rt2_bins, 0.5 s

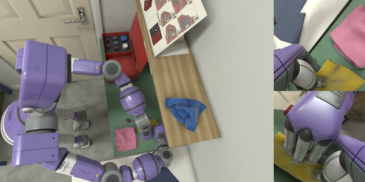R 618 -129 82, 18 41 -89, -5 91 41, 0, tips 16 35 125, 21 50 126, 4 48 126, -12 47 122. L 553 -132 83, 32 37 -87, -5 93 38, 0, tips 15 -39 125, 21 -54 125, 4 -51 127, -12 -45 121. Base. Camera 364 -247 1113, 15 34 -93, 98 -15 11

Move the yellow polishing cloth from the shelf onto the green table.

0 132 99 115 120 119 125 255 128 128 128 128 128 128 128 128 128 128 128 128 131 99 115 121 123 126 255 128 128 128 128 128 128 128 128 128 128 128 128 128 128 128
